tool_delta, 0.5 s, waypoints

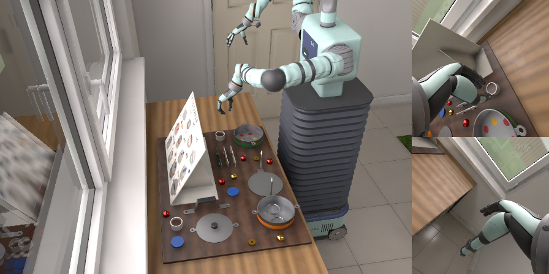R 138 896 2016, 0 100 0, -99 0 -14, 81, tips 13 -10 103, 18 89 104, 3 90 105. L 53 1004 1521, 9 99 4, 91 -10 39, 21, tips 12 -23 105, 18 -56 105, 4 -56 105. Base. Camera 1954, -3 61 80, 100 4 0

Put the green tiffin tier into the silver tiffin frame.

R500500500 L522531529512499522501t500500500i500500500m500500500 B500500500
